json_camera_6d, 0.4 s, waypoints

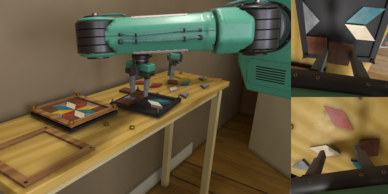R 129 -111 1426, -11 94 31, -4 -32 95, 68. L -26 -21 1119, -5 94 32, 83 22 -51, 53. Base. Camera 1280, 4 -94 -33
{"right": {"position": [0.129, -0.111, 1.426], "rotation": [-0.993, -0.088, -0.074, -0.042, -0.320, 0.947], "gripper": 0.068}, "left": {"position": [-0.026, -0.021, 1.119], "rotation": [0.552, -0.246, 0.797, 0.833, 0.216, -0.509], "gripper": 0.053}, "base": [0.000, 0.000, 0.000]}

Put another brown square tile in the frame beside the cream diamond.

{"right": {"position": [0.149, -0.132, 1.497], "rotation": [-0.998, -0.054, 0.014, 0.031, -0.321, 0.947], "gripper": 0.068}, "left": {"position": [0.027, 0.003, 1.095], "rotation": [0.483, -0.262, 0.836, 0.875, 0.189, -0.446], "gripper": 0.043}, "base": [0.000, 0.000, 0.000]}
